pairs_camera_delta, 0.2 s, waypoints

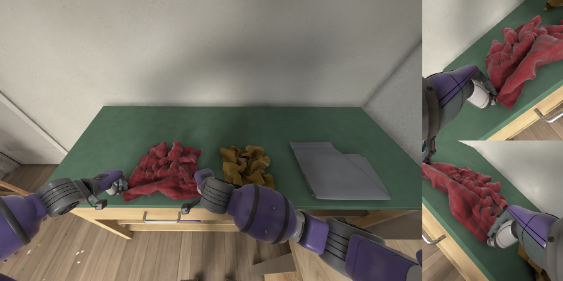R -30 186 589, 0 66 75, -29 -72 63, 2, tips 15 39 124, 21 56 125, 4 57 125, -13 57 122. L -332 185 592, 1 66 75, -11 75 -65, 0, tips 15 -42 122, 21 -54 124, 4 -54 124, -13 -51 122. Base. Head 0 49. Camera 713, 0 -66 -75

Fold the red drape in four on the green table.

R: position x=+1 y=+4 z=+1 rotation rx=-0.3 ry=+0.2 rz=-0.2 grip=+2 thumb thumb_x=-1 thumb_y=-4 thumb_z=+1 index index_x=-1 index_y=-2 index_z=-1 middle middle_x=+0 middle_y=+0 middle_z=+0 ring ring_x=+0 ring_y=+0 ring_z=+0 | L: position x=-4 y=+1 z=+1 rotation rx=-0.2 ry=-0.3 rz=+0.1 thumb thumb_x=+1 thumb_y=-3 thumb_z=-1 index index_x=+0 index_y=+3 index_z=-1 middle middle_x=+0 middle_y=-1 middle_z=+0 ring ring_x=+0 ring_y=+0 ring_z=+0 | base forward=+0 left=+0 turn_left=+0.0
